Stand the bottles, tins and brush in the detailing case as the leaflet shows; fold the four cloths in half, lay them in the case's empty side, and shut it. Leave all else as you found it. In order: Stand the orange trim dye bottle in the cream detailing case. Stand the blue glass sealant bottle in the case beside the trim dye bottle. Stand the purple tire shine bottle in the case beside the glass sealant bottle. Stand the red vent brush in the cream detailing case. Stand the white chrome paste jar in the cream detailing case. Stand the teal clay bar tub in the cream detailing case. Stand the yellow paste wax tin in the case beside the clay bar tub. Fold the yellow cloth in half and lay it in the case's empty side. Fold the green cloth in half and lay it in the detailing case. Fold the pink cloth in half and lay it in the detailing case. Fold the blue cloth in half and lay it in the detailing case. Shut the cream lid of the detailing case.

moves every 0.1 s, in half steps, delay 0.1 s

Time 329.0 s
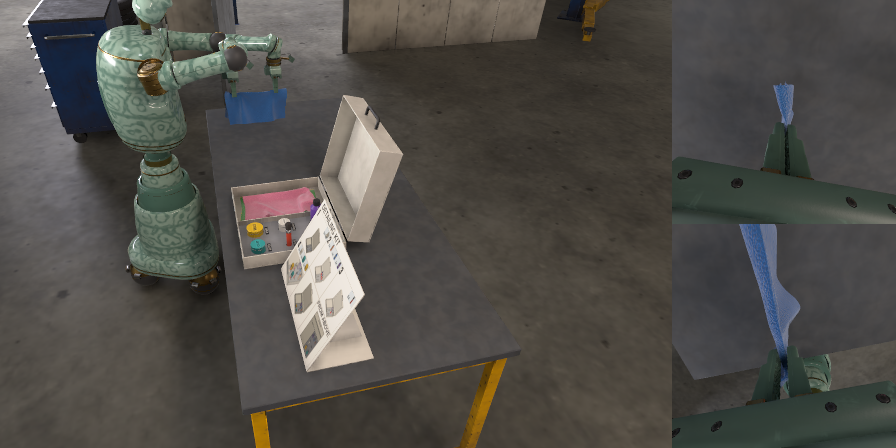C538 R391739792499600500525500403010e408671722 L437740804499600500525500403002e372692833

R505488489 L505488489
hold
hold
R498500499
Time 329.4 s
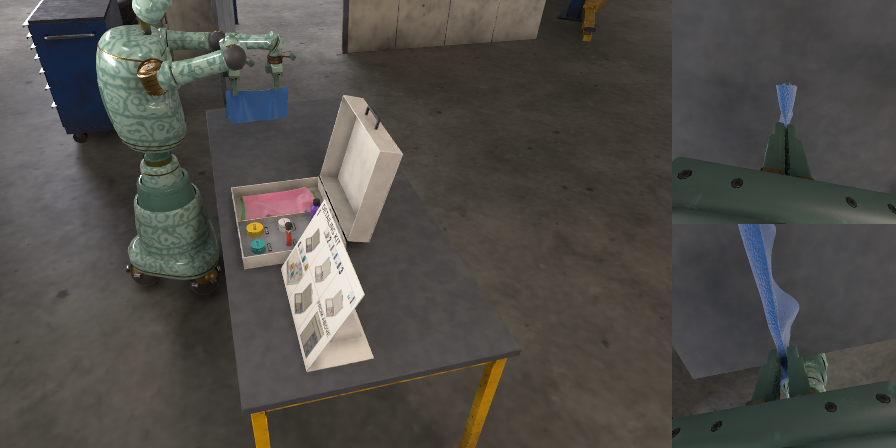C538 R392737790499600500525500403010e408670720 L438738802500600500525500403002e372691830

hold
hold
hold
hold
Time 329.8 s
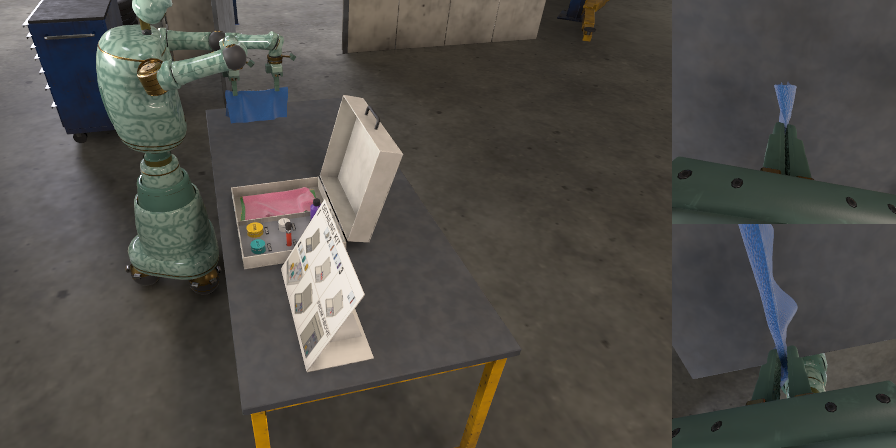C538 R392737790499600500525500403010e408670720 L438738802500600500525500403002e372691830

R498500499
hold
hold
hold
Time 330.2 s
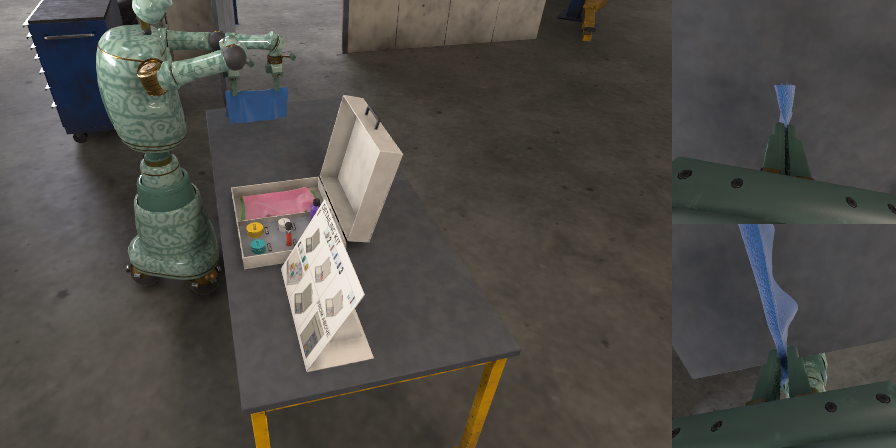C538 R392737790499600500525500403010e408670720 L438738802500600500525500403002e372691831

hold
hold
hold
hold
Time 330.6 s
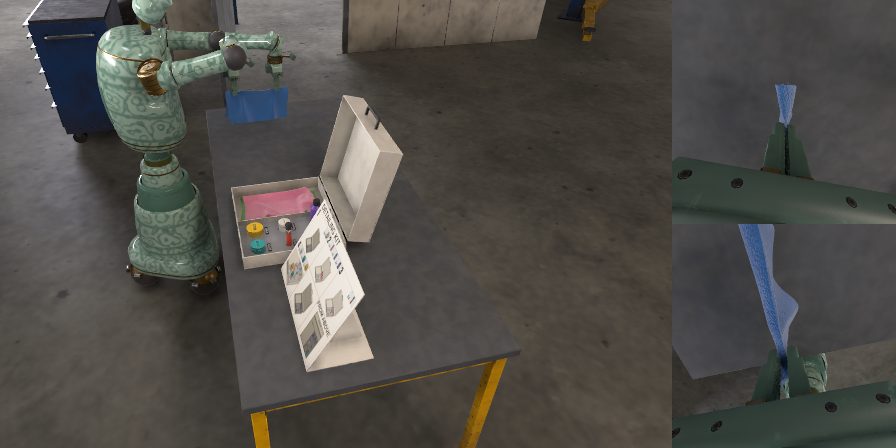C538 R392737790499600500525500403010e408670720 L438738802500600500525500403002e372691831

hold
hold
hold
hold
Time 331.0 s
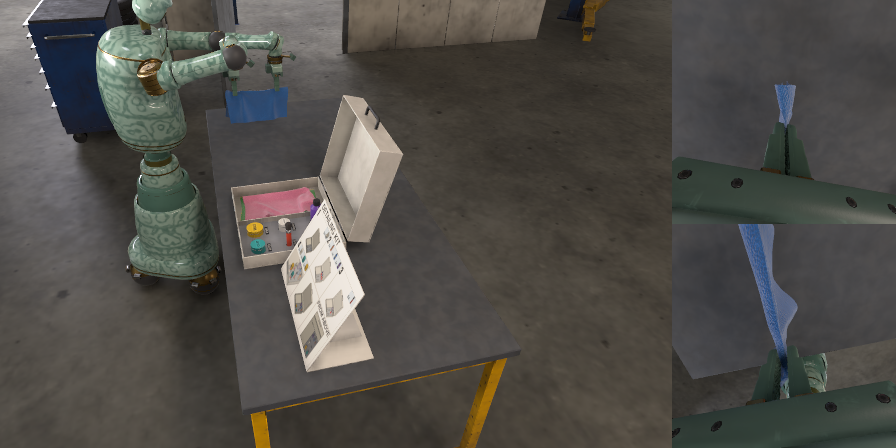C538 R392737790499600500525500403010e408670720 L438738802500600500525500403002e372691831

B500499500
B500496500
B499491500
B499486500
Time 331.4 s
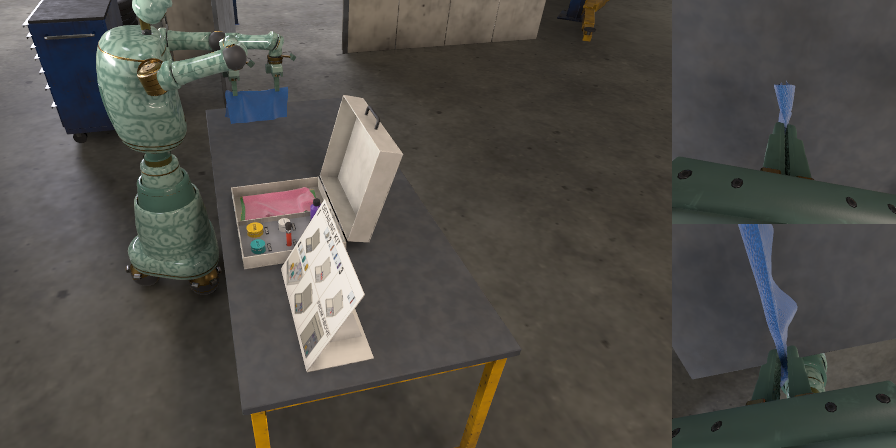C538 R392737789500600500525500403010e408670720 L438738802500600500525500403002e372691830

L499498496502500501500 B498481500
B498477500
B497473500
B497469500
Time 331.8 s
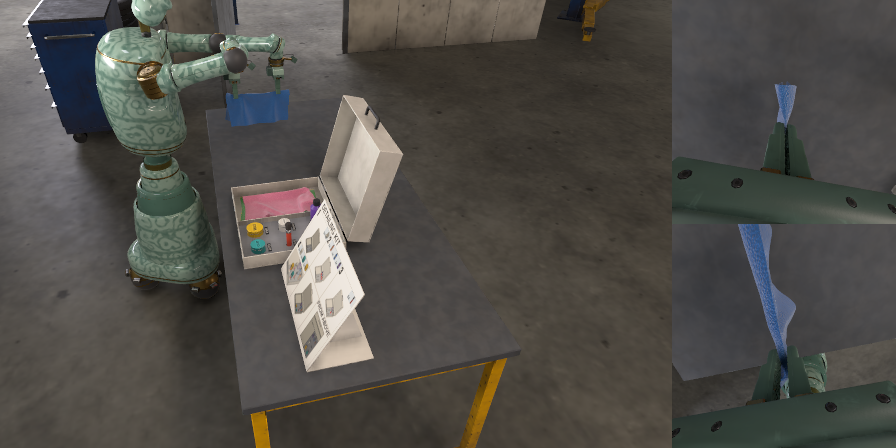C538 R394737779499600500525500403010e411670710 L440738792499600500525500403002e375691819

B497464500
B497461500
B496457500
B496454500
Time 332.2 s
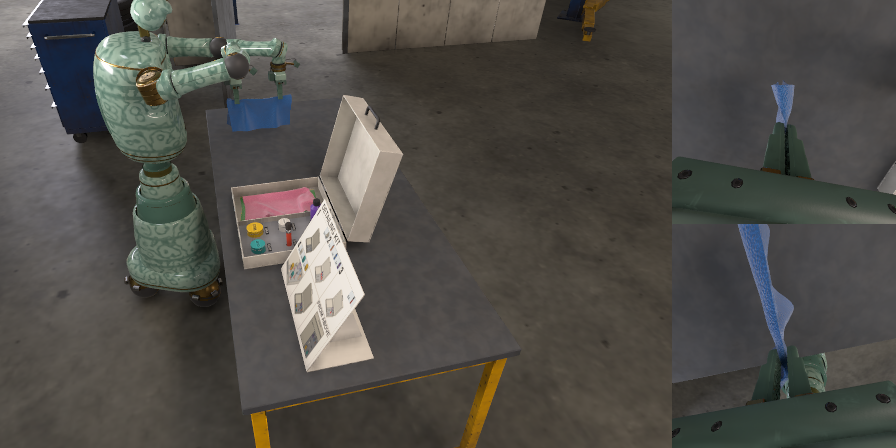C538 R398737764499600500525500403010e415670694 L444738776499600500525500403002e379691803

B496451500
B495448500
B495446500
B495443500
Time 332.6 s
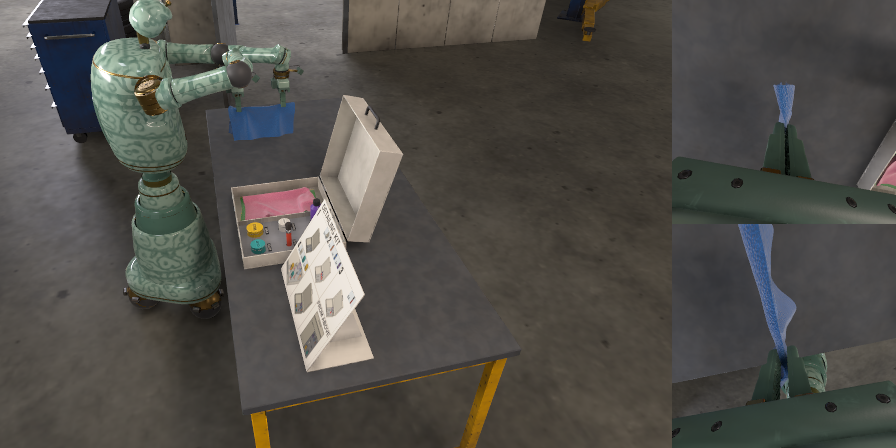C538 R403737745499600500525500403010e418670678 L449738758499600500525500403002e382691788

B495442500
B494440500
B494439500
B495438500
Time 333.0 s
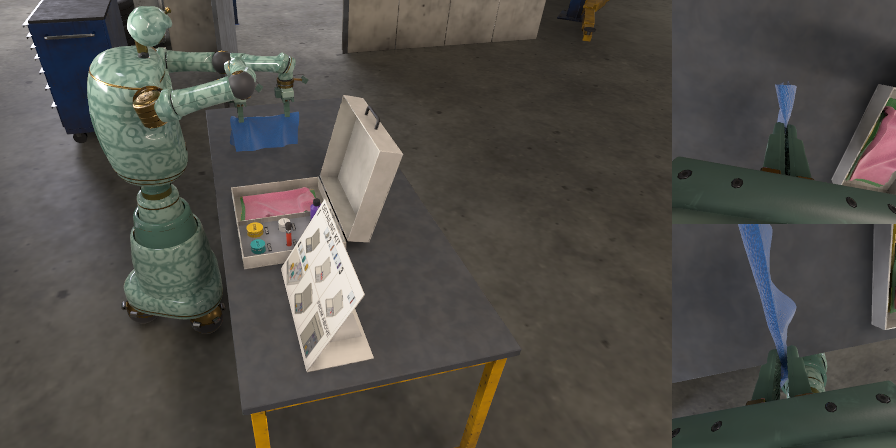C538 R409737721499600500525500403010e424670654 L455738733499600500525500403002e388691764

B495438499
B494438499
B494439500
B495438500
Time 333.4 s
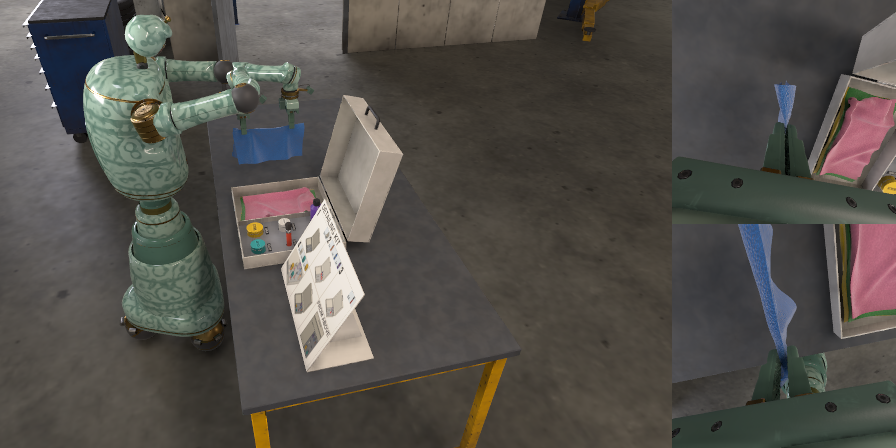C538 R416737692499600500525500403010e432670622 L462738704499600500524501403002e396691732

B495439500
B495441500
B495442500
B495444500
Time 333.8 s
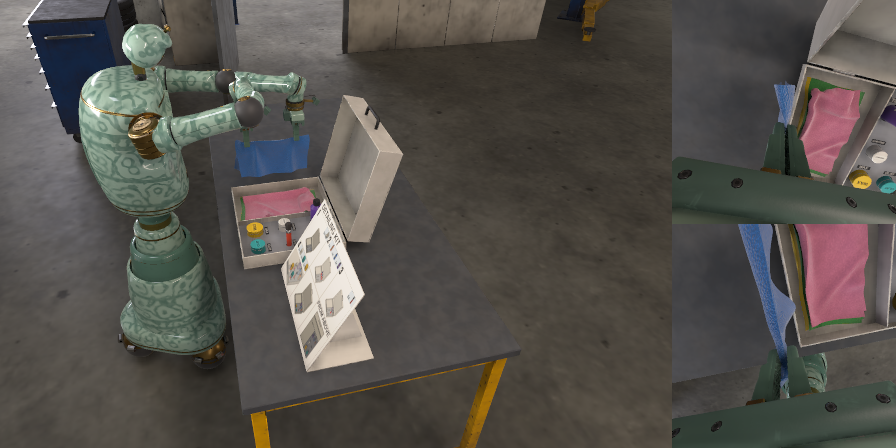C538 R422737667499600500525500403010e438670598 L468738679499600500524501403002e402691707

B495447500
B495450500
B496453500
B496456500
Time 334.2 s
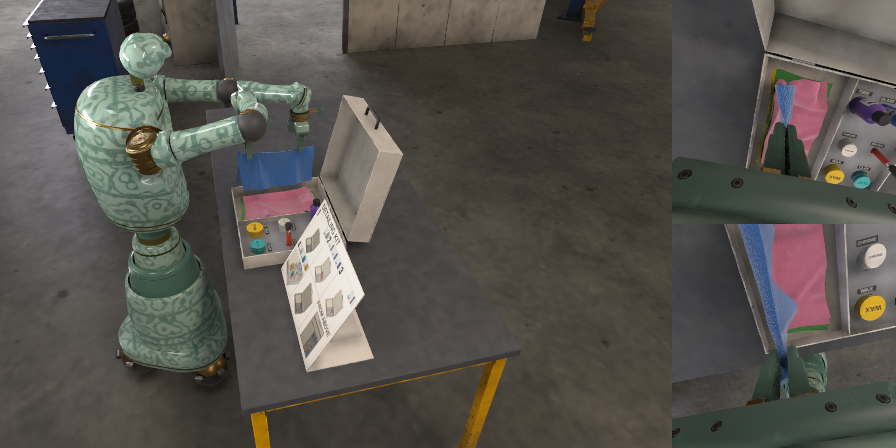C538 R427737646499600500525500403010e443670577 L473738658499600500524501403002e407691686

B496459500
B496462500
B497466500
B498470500
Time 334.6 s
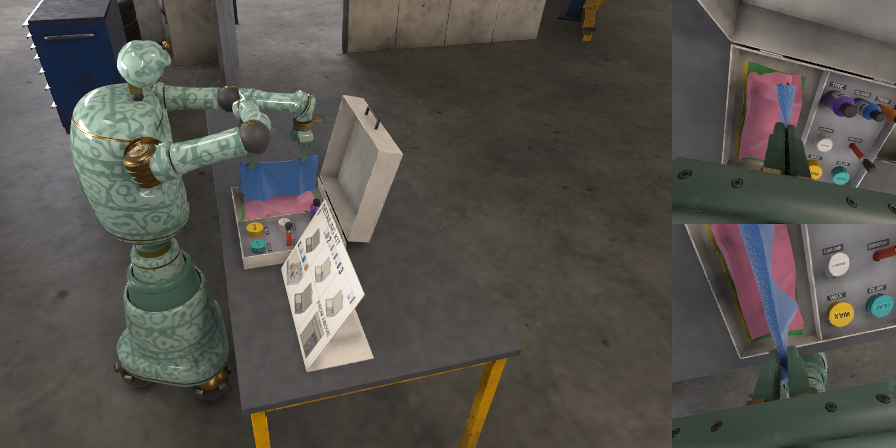C538 R430737632499600500525500403010e446670564 L476738644499600501524501403002e410691674

B498475500
B498479500
B498483500
B499488500
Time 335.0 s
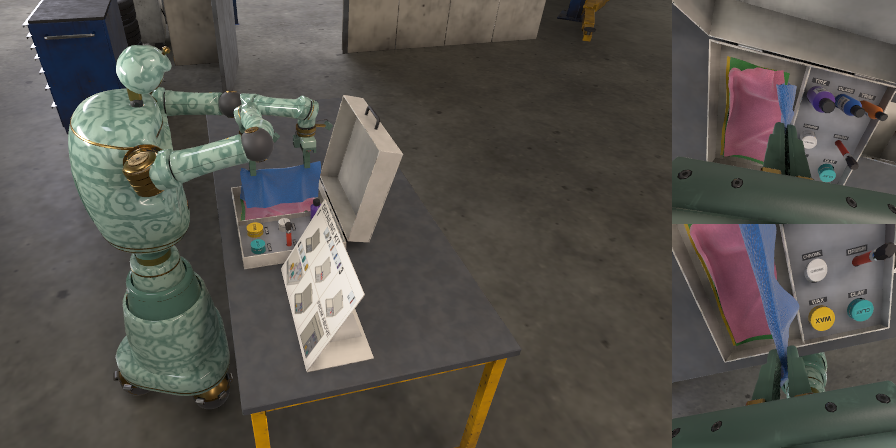C538 R433737622499600500525500403010e449670553 L479738634499600500524501403002e413691663

B499493500
hold
hold
hold
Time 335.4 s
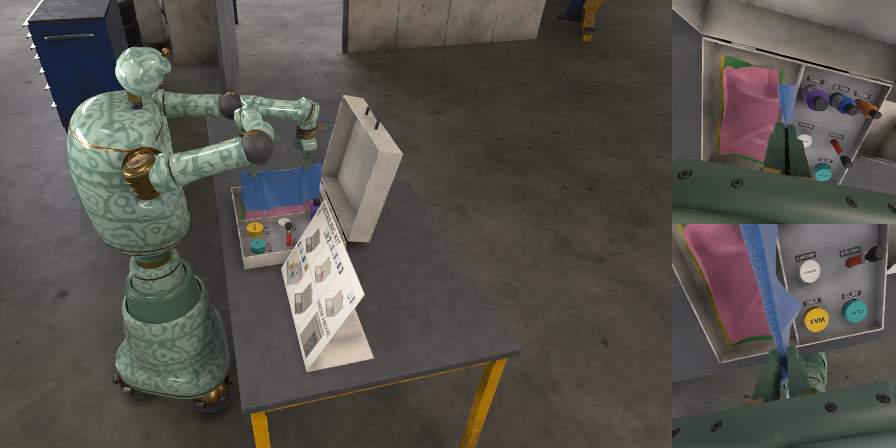C538 R433737619499600500525500403010e449670550 L479738632499600500524501403002e413691659

hold
hold
hold
hold
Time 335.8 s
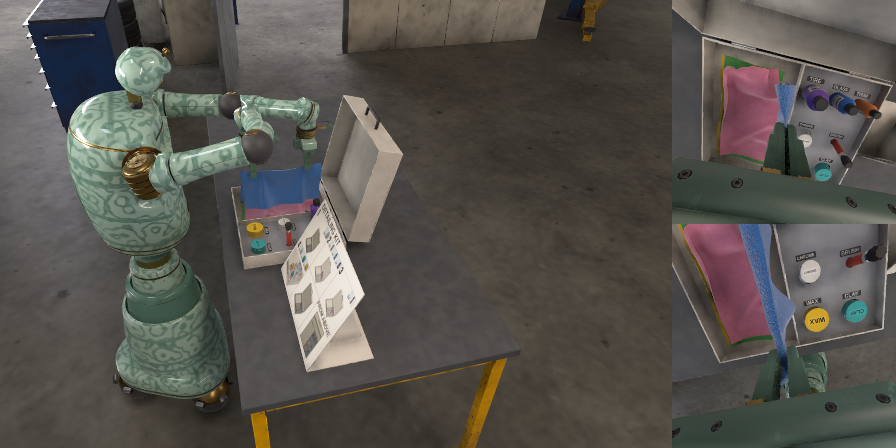C538 R433737619499600500525500403010e449670550 L479738632499600500524501403002e413691659

hold
hold
hold
hold
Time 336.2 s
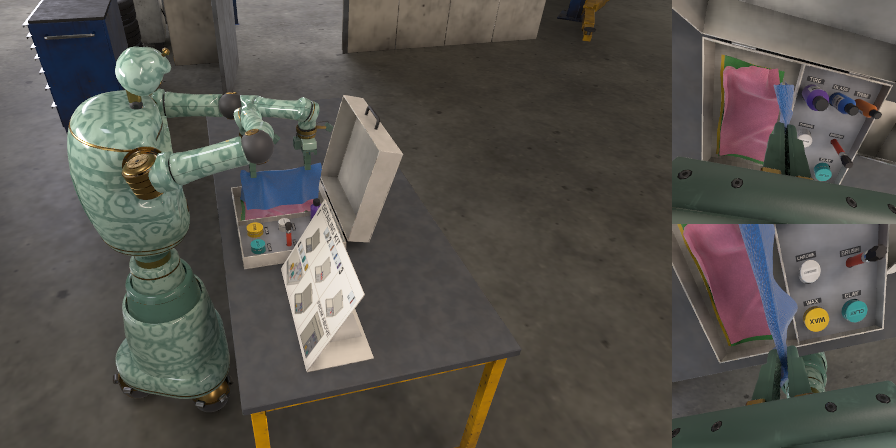C538 R433737619499600500525500403010e449670550 L479738632499600500524501403002e413691659

hold
hold
hold
hold
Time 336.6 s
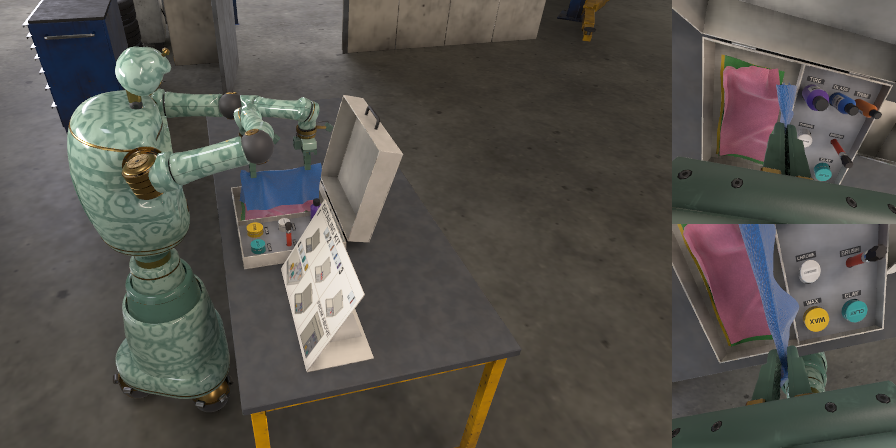C538 R433737619499600500525500403010e449670550 L479738632499600500524501403002e413691659

hold
hold
hold
hold
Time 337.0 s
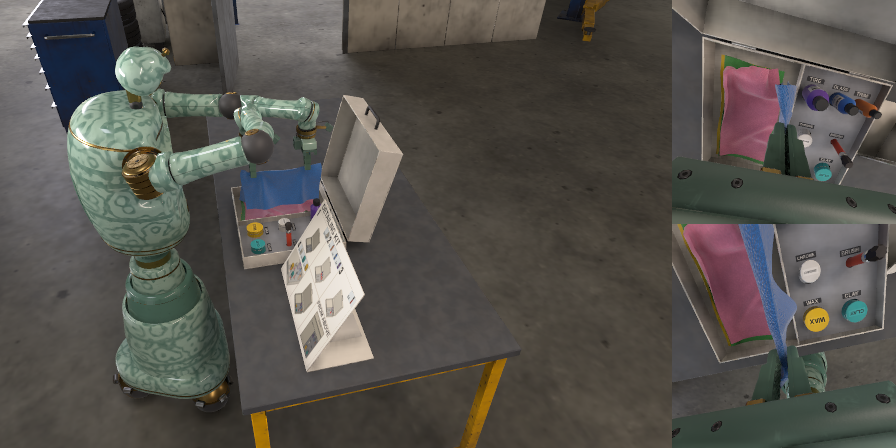C538 R433737619499600500525500403010e449670550 L479738632499600500524501403002e413691659

hold
hold
hold
hold
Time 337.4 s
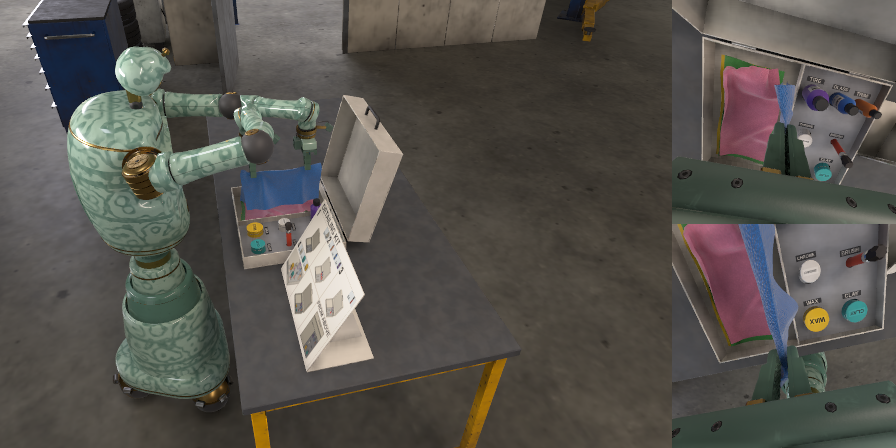C538 R433737619499600500525500403010e449670550 L479738632499600500524501403002e413691659

hold
hold
hold
hold
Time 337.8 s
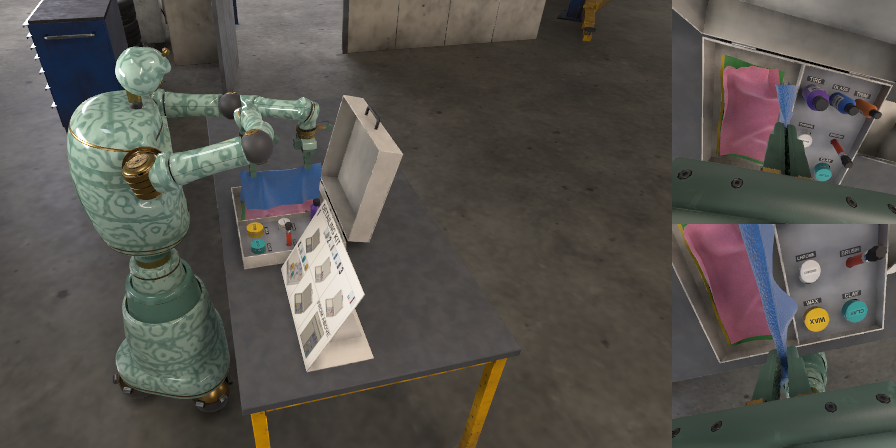C538 R433737619499600500525500403010e449670550 L479738632499600500524501403002e413691659

hold
hold
hold
R500500500500498500500 L500500500
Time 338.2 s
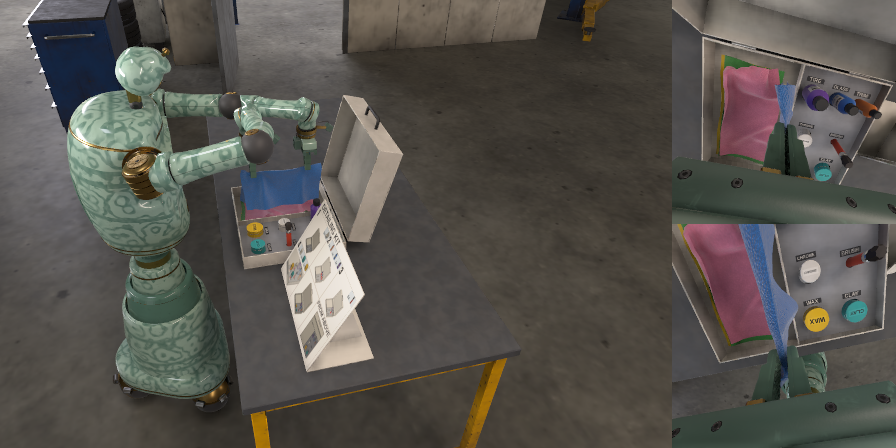C538 R433737619499600500525500403010e449670550 L479738632499600500524501403002e413691659

R500504500500494500500 L500504500
R500508500500490500500 L501508498
R501512498500486500500 L501512498
R502518499500480500500 L502518499
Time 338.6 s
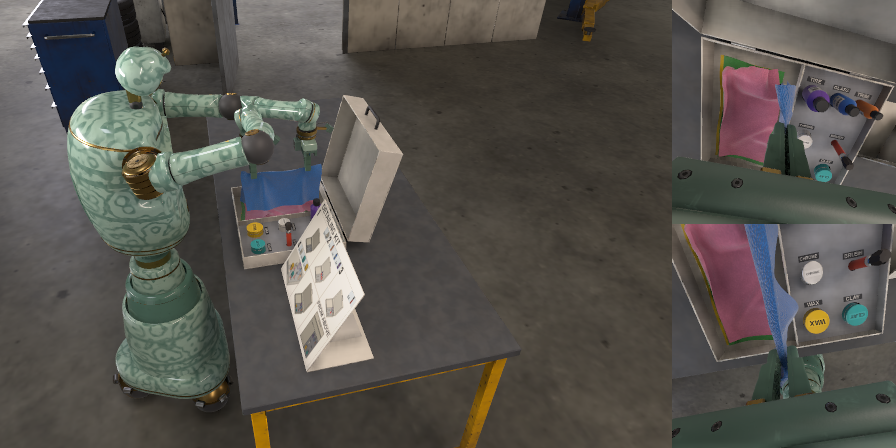C538 R433739619499600500531500405010e449671550 L479739632499600500524500403002e413692659

R502522499500476500500 L502522499
R502522499501476498500 L503524497
R504520499501476498500 L502522499499500498500
R502518499500478500500 L502518499
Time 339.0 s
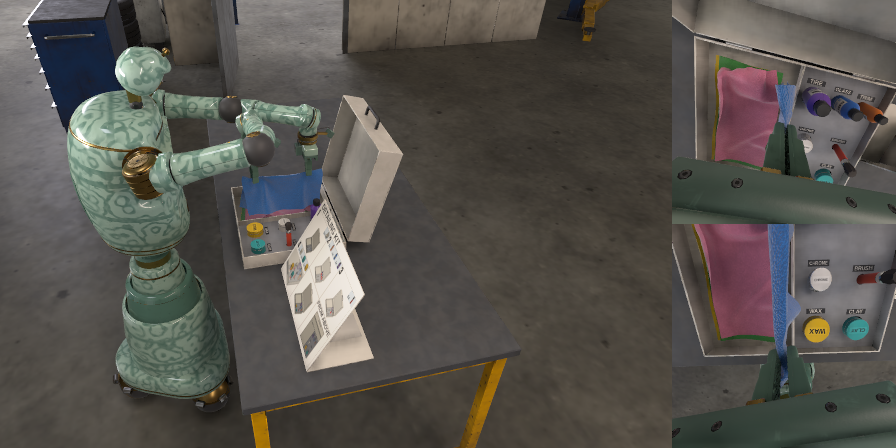C538 R434743619500600500545500411010e450672550 L480744631499600500524501403002e413693657

R502516501500482500500 L502514499
R500510500500488500500 L502510499
R501506498500492500500 L501506498
L500502500
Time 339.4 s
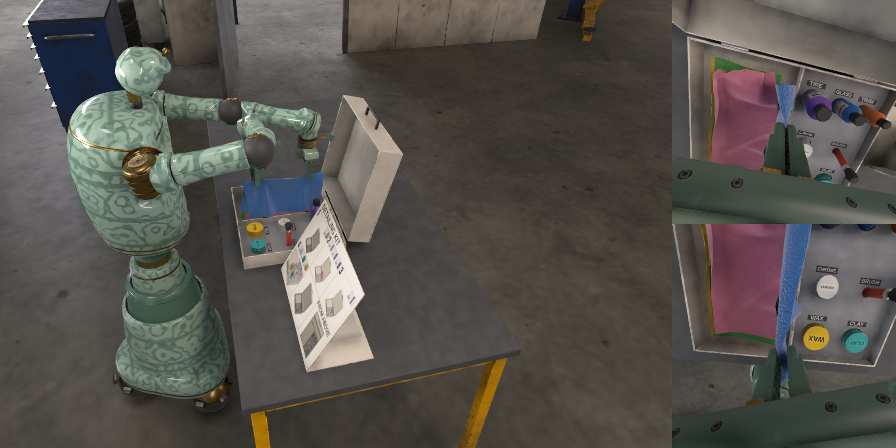C538 R435746619500600500555500417010e450673551 L481747631500600500524500403002e413695657

hold
hold
hold
hold
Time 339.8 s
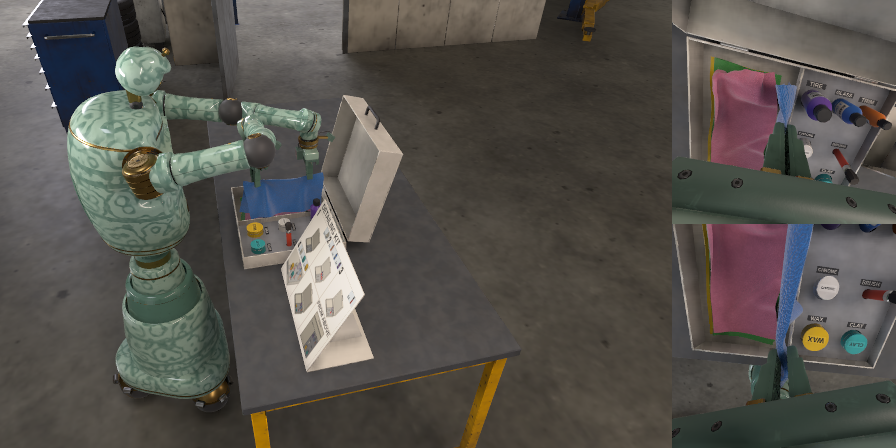C538 R435746619500600500556500417010e450674550 L481747631500600500524500403002e413695657

hold
hold
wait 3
R498504499 L498504499
R498510499 L498510499
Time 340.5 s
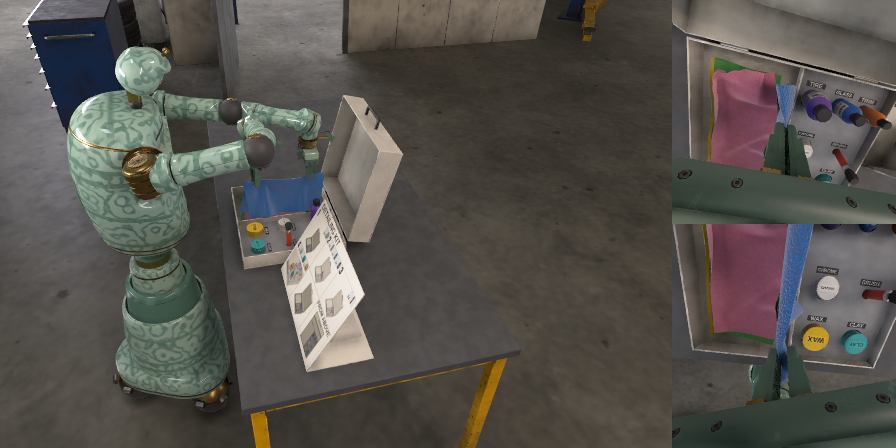C538 R435746619500600500556500417010e450674550 L481747631500600500524500403002e413695657

R498518499 L498518499
R498526501502500501500 L500526500
R496534505 L499532504
R495536509 L498534508
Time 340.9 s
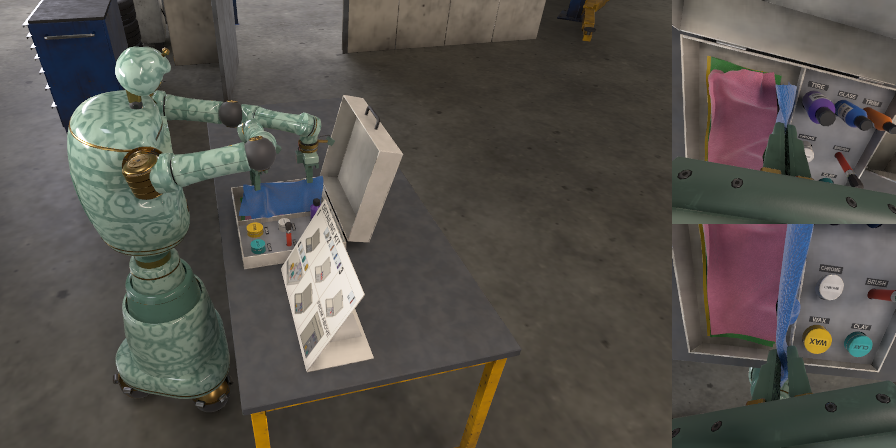C538 R435751619500600500556500417010e450676551 L481752631500600500524500403002e413697656

R495532517501502498500 L496532515
R493530525 L494530523
R491528531500504500500 L492528529
R491528533500504500500 L491526531
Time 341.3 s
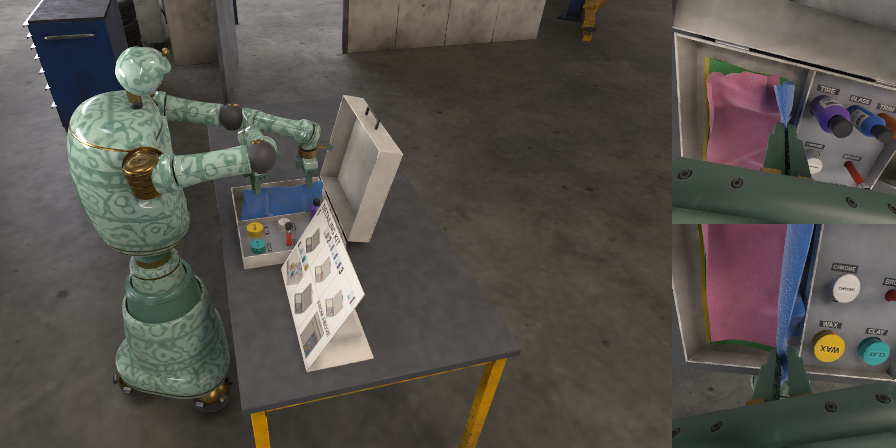C538 R434758623500600500555500417010e450681555 L480759635500600500524500403002e412702660

R491526533500506500500 L491526531
R490526530500506500500 L491524533
R489526532502508499500 L491524533
R491526533502508499500 L491526533
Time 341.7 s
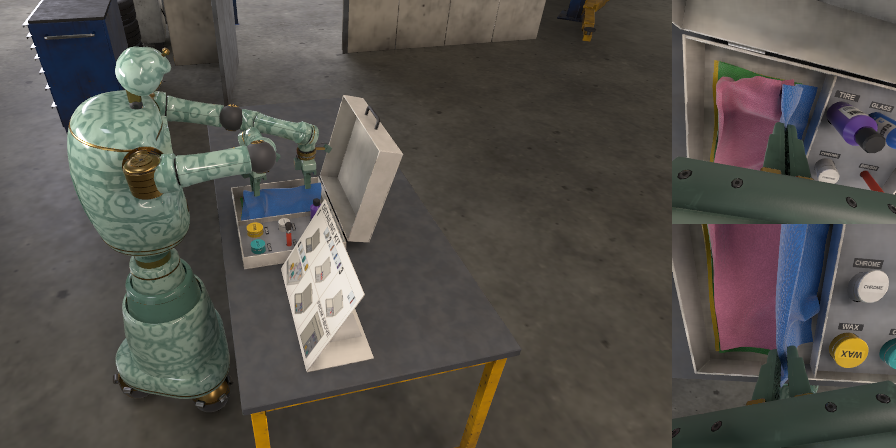C538 R431765631500600500551500414010e448686564 L478765643500600500524500403002e410707668

R491526533500508500500 L491524531
R491526533500506500500 L491524533
R491526533500508500500 L491524531
R491526533500508500500 L491524533
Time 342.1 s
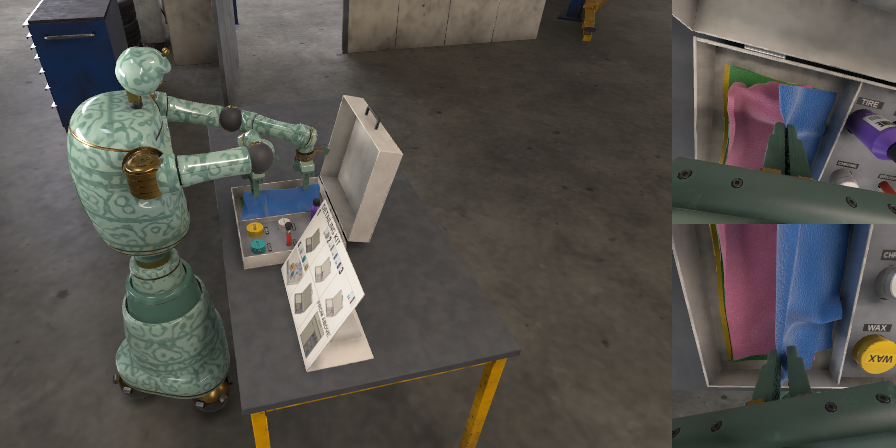C538 R430770638500600500546500411010e446691571 L476771649500600500524500403002e408710673

R491526533501508498500 L491524533
R491524533501510498500 L490522535
R490522535500510500500 L490522535
R490522535502510501500 L490520535
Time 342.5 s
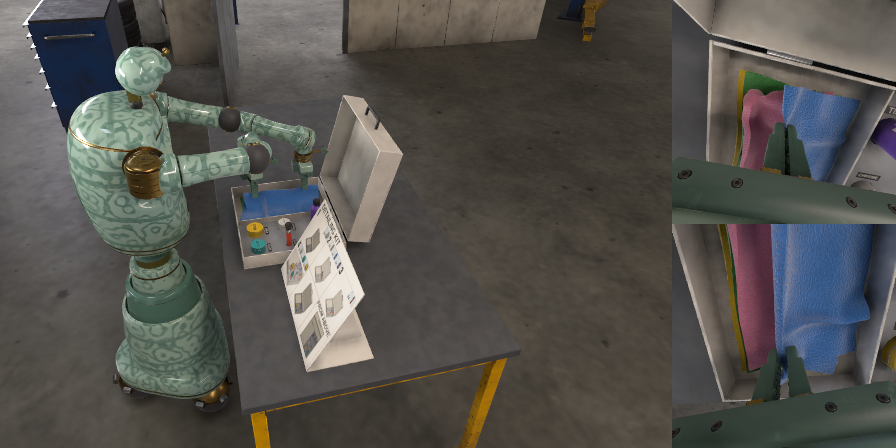C538 R428776645500600500539500408010e442696579 L474776656500600500524500403002e406713678

R490524535502510501500 L490520535
R490522535501510498500 L491518533
R491520531501510498500 L491518533
R493518527500508500500 L493516527
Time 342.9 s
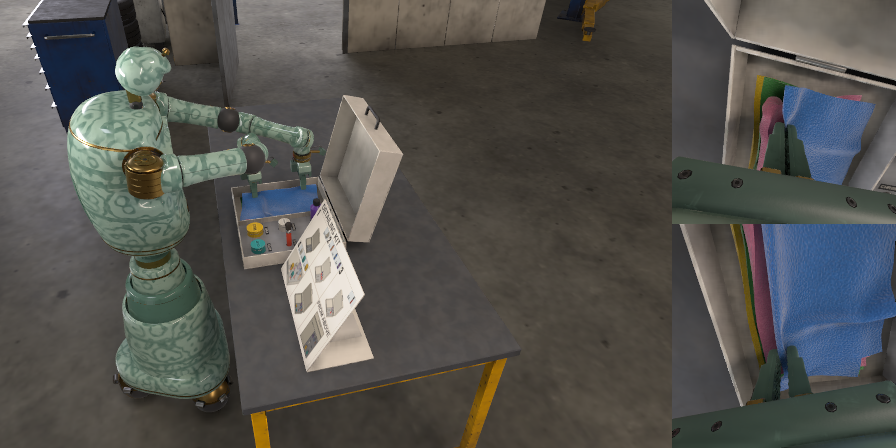C538 R426780652500600500533500406010e438700584 L473779663500600500524500403002e404715682

R493512519500506500500 L495512519
R495506511 L497506512
R499502504
hold
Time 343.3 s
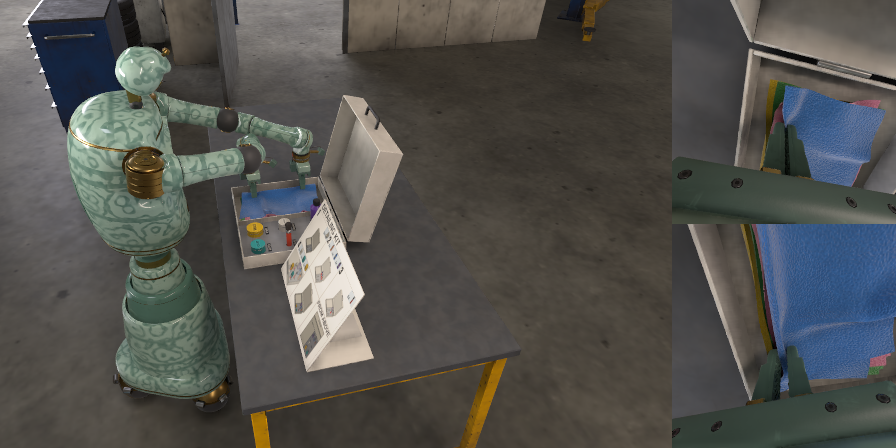C538 R426783655500600500530500405010e434702588 L472782667500600500524500403002e402716684

hold
hold
R498500499500502500514
hold
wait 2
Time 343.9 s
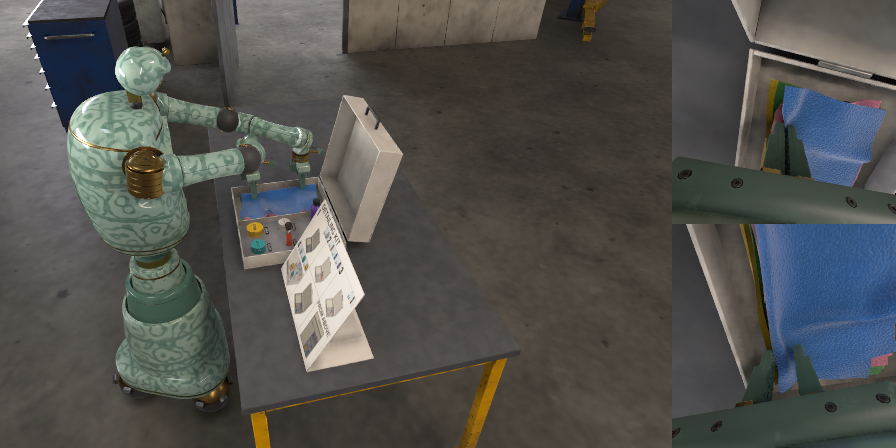C538 R425783655500600500529500404024e434702588 L472782667500600500524500403002e402716684

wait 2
R499492502
R499484502
R498470499
R499460496500502500500
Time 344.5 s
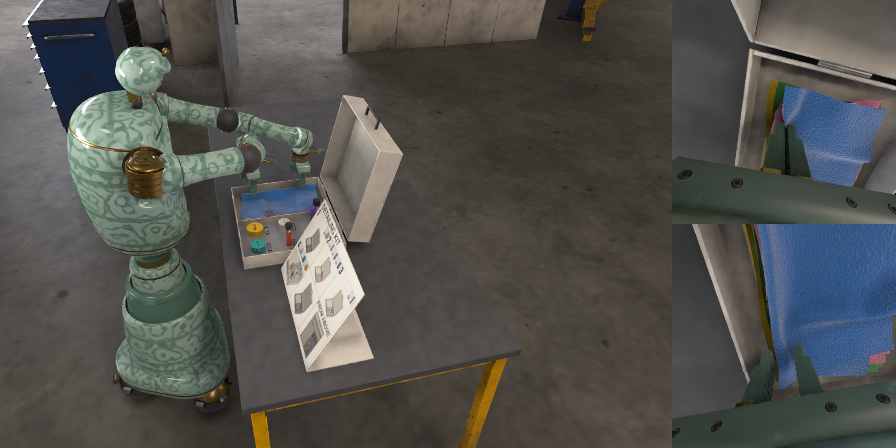C538 R425780656500600500529500404024e435700588 L472782667500600500524500403002e402716684

R502456486500506500500e517478482
R506458472500508500497
R510472449500506500500
R512488427499504502497
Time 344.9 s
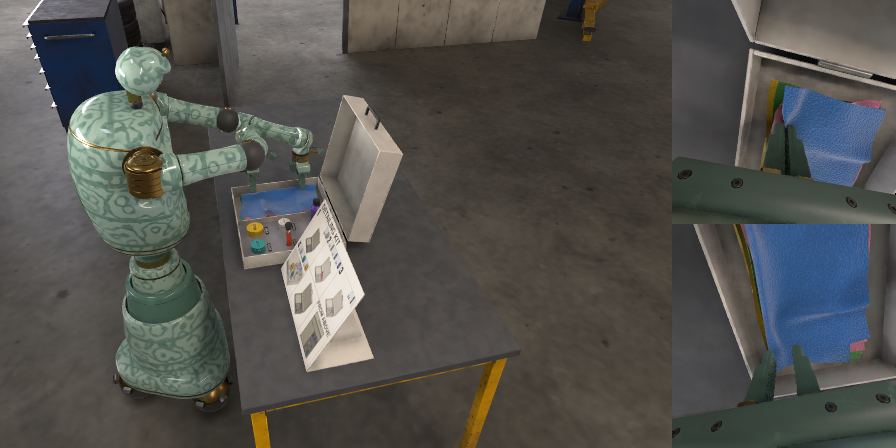C538 R426772652500600501526501403021e438696584 L472782667500600500524500403002e402717684

R515500417
R517508417500500500496
R515516423498500499500
R510520432
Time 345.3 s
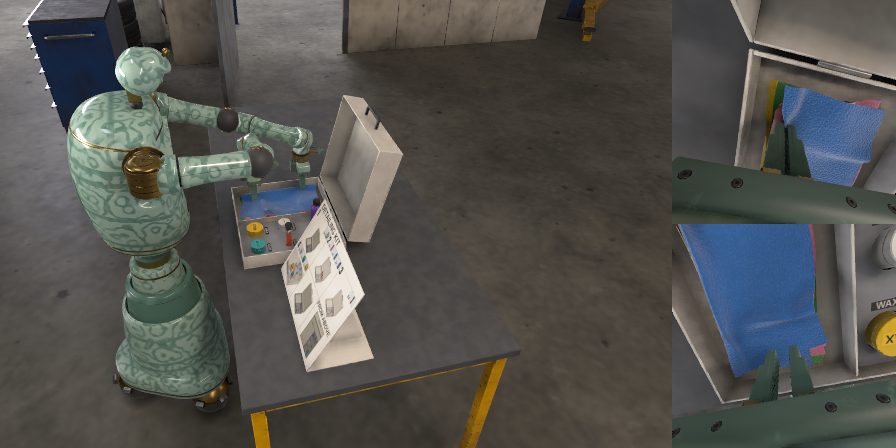C538 R430773635500600501524501403014e446694570 L472782667500600500524500403002e402716684

R507518452
R505512468
R502504486
hold
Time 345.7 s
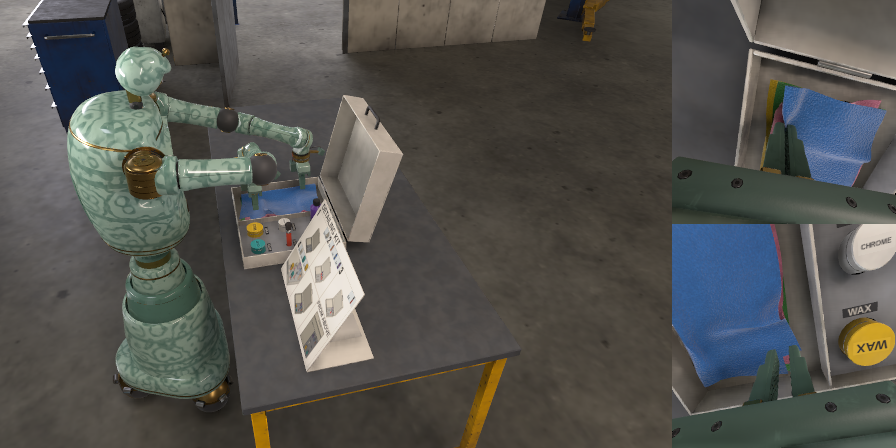C538 R431776626500600500524500403014e449694560 L472782667500600500524500403002e402716684

hold
R499510502
R499522502
R497534503
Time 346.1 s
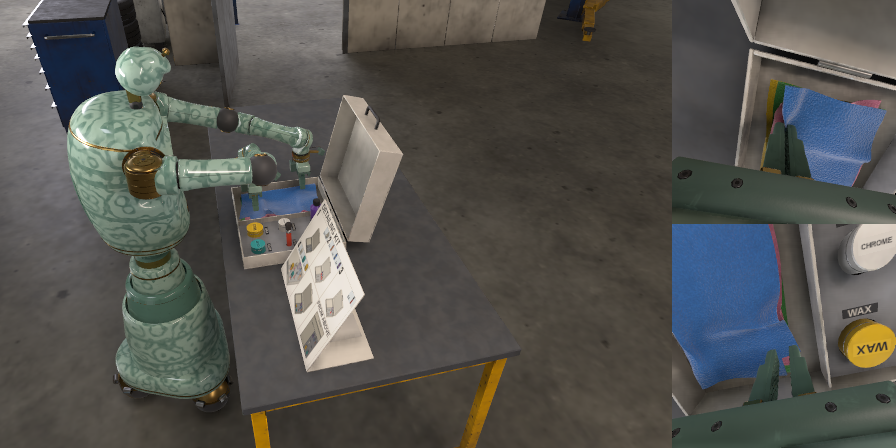C538 R431778626500600500524500403014e449696561 L472782667500600500524500403002e402716684

R496540505
R496536505
R497528503
R498514501
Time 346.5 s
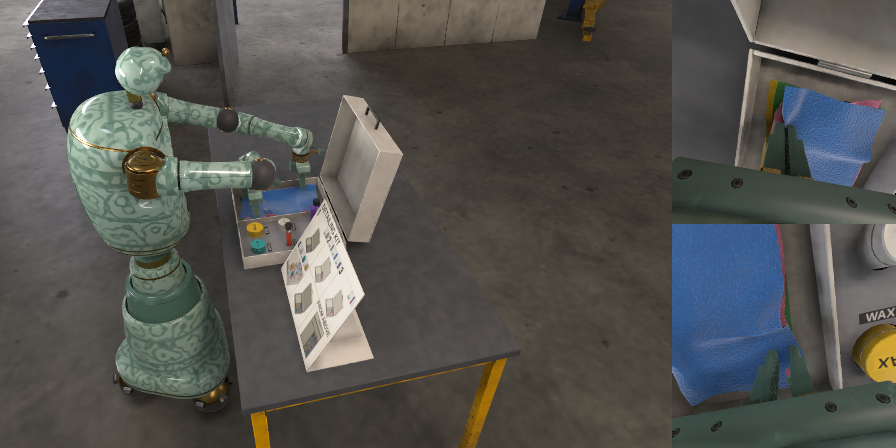C538 R431785627500600500524500403014e448700563 L472782667500600500524500403002e402717684

hold
R498498499500500500497
hold
hold
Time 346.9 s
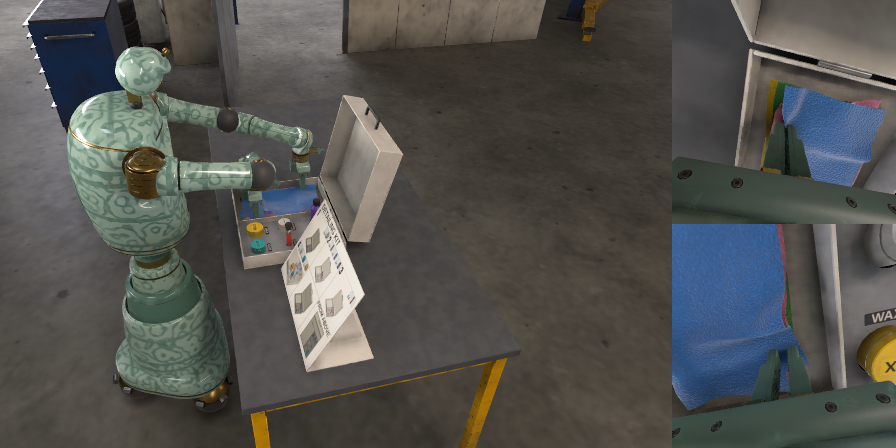C538 R431786627500600500524500403011e448701563 L472782667500600500524500403002e402716684

R500500500
hold
hold
R500498500500500500503
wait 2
R499500498
R499502498500500500503
R498502499500500500497
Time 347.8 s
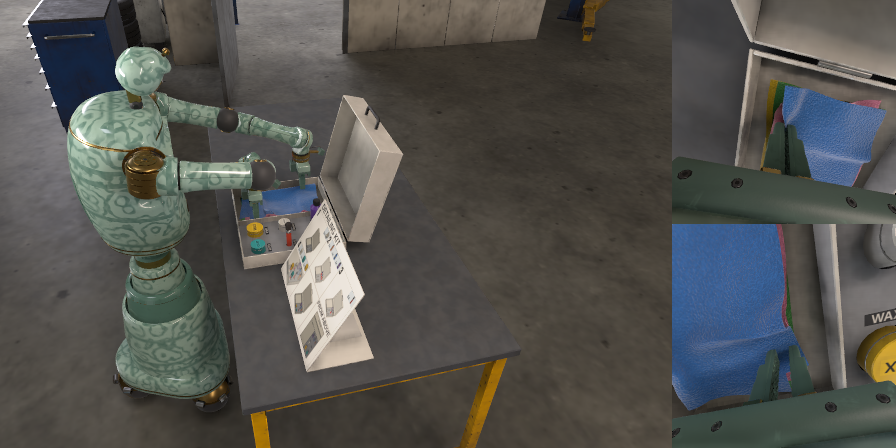C538 R431786627500600500524500403014e448701563 L472782667500600500524500403002e402716684

hold
R500500500
R498500499
R496500499
R492500500500496500500
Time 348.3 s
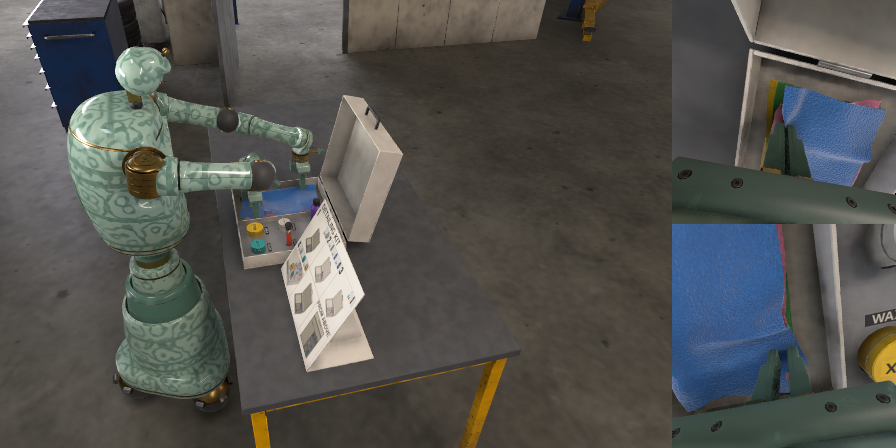C538 R431787627500600500524500403011e448701563 L472782667500600500524500403002e402716684

R487500501500494500503
R484500500500494500500
R481500501500494500497
R481500501500494500500
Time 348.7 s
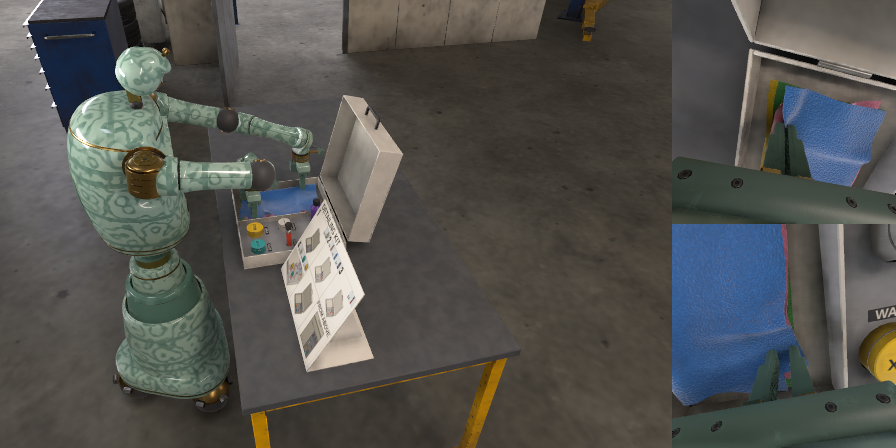C538 R429787627500600500527500404014e447701564 L472782667500600500524500403002e402716684

R483500501500494500500
R484500500500494500500
R482500499500494500500
R484500500500494500500
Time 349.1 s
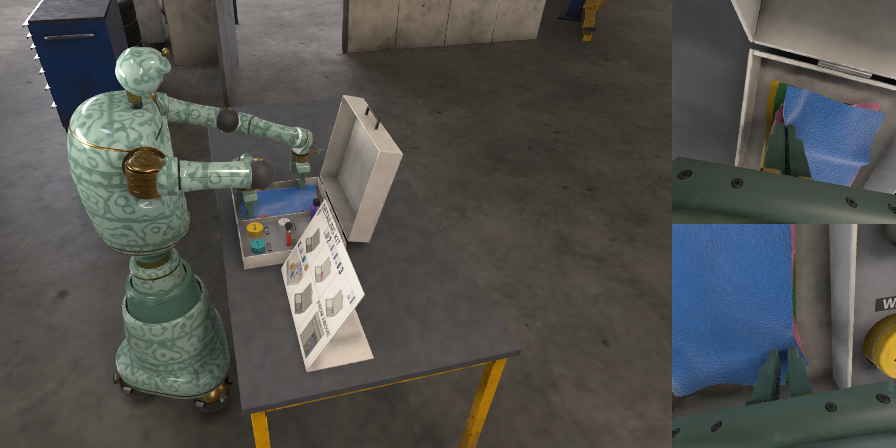C538 R425787627500600500532500405011e447701565 L472782667500600500524500403002e402716684

R490500499500496500503
R494500498
hold
R498500499500500500497
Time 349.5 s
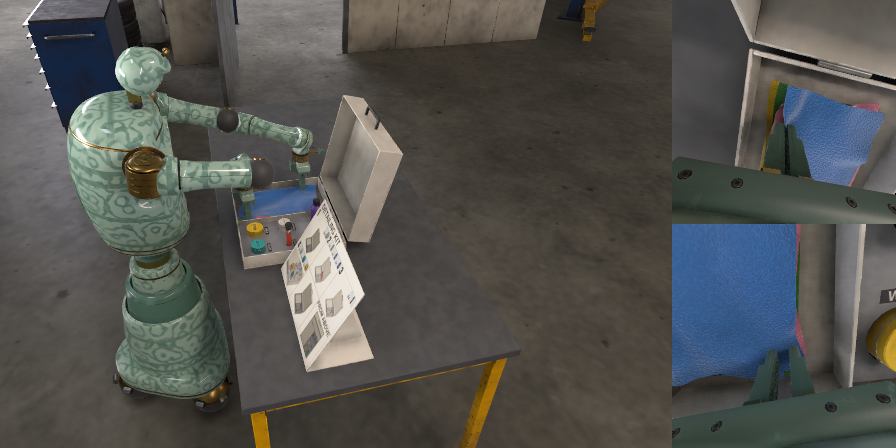C538 R423787627500600500534500406014e447701566 L472782667500600500524500403002e402716684

hold
hold
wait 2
L498500499500500500514
R500500500500500500503
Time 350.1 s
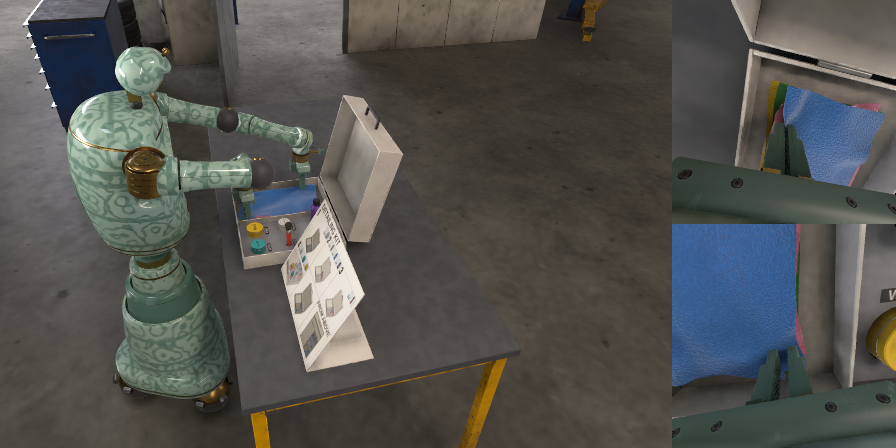C538 R423787627500600500534500406011e447701566 L472782667500600500524500403002e402716684

hold
L500498500
R498500499500500500497
hold
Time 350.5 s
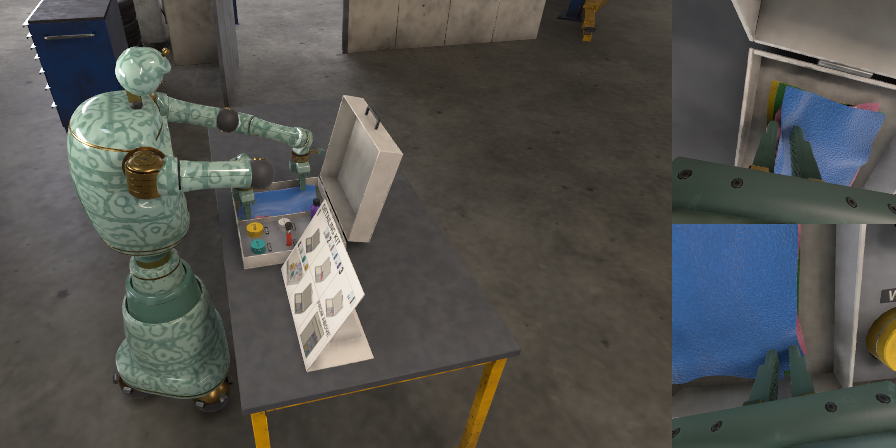C538 R423787627500600500534500406014e447701566 L471782667500600500524500403016e402717684

hold
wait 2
R500490500 L498492499e503490505
R500480500 L498482501
R502460501502502499500 L497464503
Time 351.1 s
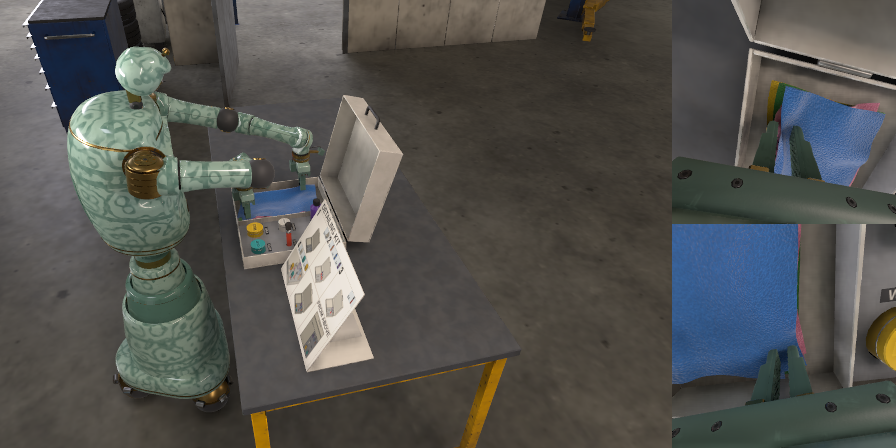C538 R423786627500600500534500406011e447700566 L471781667500600500524500403016e402715685

R506442502505506497504 L493448504502498501506
R514424502510514494500 L482436512
R520414502515520492504 L469430522499500502507
R526408503520524489500 L451440536
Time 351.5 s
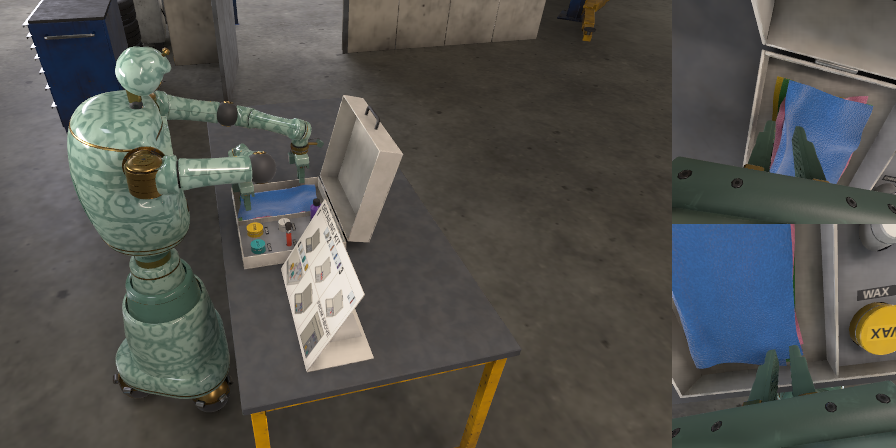C538 R425773627503600505528504404019e449691561 L469770669500600501525501403029e400710693

R529406506522526489500 L436450551500500500506
R534412505522526489500 L426460558
R542416505520526489503 L423464562499500502506
R548422505520528489500 L421468561
